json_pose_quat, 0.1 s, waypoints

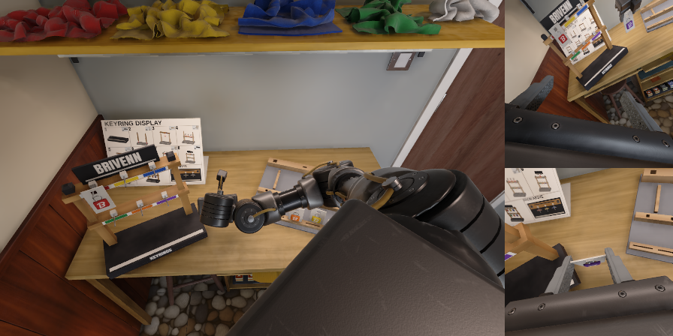R 527 -324 174, 55 -40 -73, -60 -80 -1, 51. L 341 137 268, 75 -59 -30, -59 -40 -70, 110. Base. Head -45 46. Camera 107 -58 825, 49 -49 -72, -71 -71 0
{"right": {"position": [0.527, -0.324, 0.174], "rotation": [0.110, 0.882, -0.295, 0.350], "gripper": 0.051}, "left": {"position": [0.341, 0.137, 0.268], "rotation": [0.045, -0.596, 0.544, -0.590], "gripper": 0.110}, "base": [0.000, 0.000, 0.000], "head": [-0.786, 0.798]}

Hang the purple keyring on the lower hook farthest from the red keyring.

{"right": {"position": [0.558, -0.227, 0.196], "rotation": [0.062, 0.926, -0.166, 0.332], "gripper": 0.049}, "left": {"position": [0.341, 0.138, 0.268], "rotation": [0.048, -0.598, 0.541, -0.590]}, "head": [-0.803, 0.798]}
